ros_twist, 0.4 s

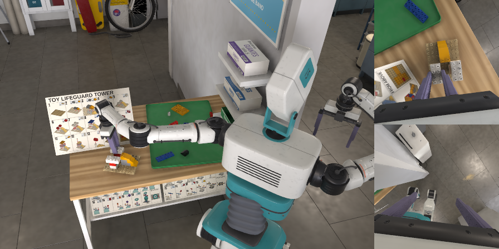R 330 -174 303, 0 0 -100, 0 -100 0, 128. L -62 729 69, 5 -10 -99, -91 -41 0, 30. Base. Camera -912 -221 1246, 65 41 -64, 54 -84 2

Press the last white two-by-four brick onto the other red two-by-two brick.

right_twist: {linear: {x: 0.000, y: 0.000, z: 0.000}, angular: {x: 0.00, y: 0.00, z: 0.00}}
right_gripper: {position: 0.128}
left_twist: {linear: {x: -0.001, y: 0.001, z: -0.004}, angular: {x: 0.00, y: 0.00, z: 0.00}}
left_gripper: {position: 0.020}
cmd_vel: {linear: {x: 0.000, y: 0.000}, angular: {z: 0.000}}
